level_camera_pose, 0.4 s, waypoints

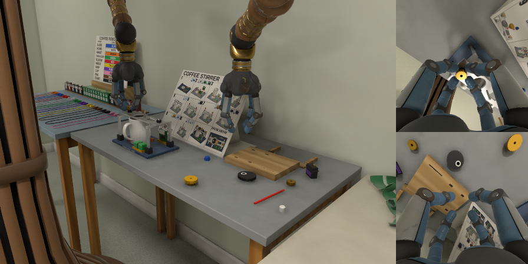R 136 306 1008, 0 100 0, -69 0 72, 48, tips 0 -34 179, 33 0 179, 0 33 179, -33 0 179. L -274 307 1274, 0 100 0, 74 0 67, 30, tips 0 24 178, 25 0 178, 0 -25 178, -24 0 178. Base. Camera 452, 0 31 95, 100 -1 0
R534577502500600500431500572048t500500500i500500500m500500500r500500500 L431577569500600500574500567030t500500500i500500500m500500500r500500500 B500500500

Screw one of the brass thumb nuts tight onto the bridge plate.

Ri501500500 L431577568500600500502500600033t500502500i502500500m500499500r498500500
